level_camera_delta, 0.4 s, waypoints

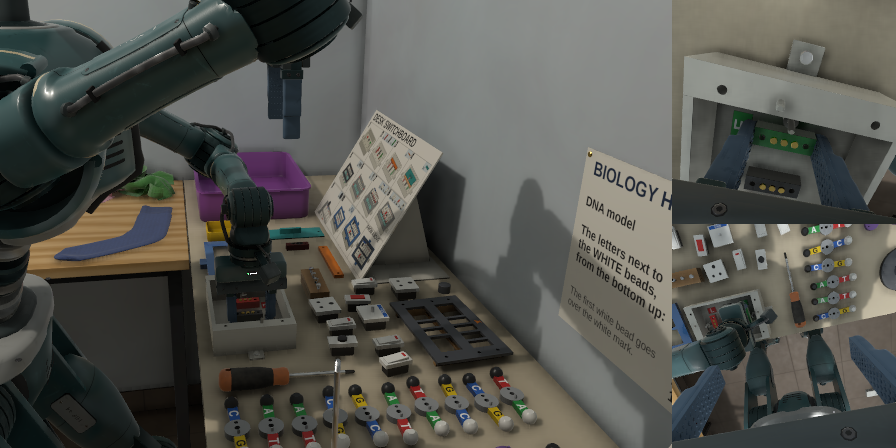R -63 173 844, 0 100 0, 24 0 -97, 110. L -121 542 951, 1 100 1, -97 1 -25, 49. Base. Camera 562, 1 35 94, 100 -4 0

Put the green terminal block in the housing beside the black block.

R500500500 L500503500500500500515
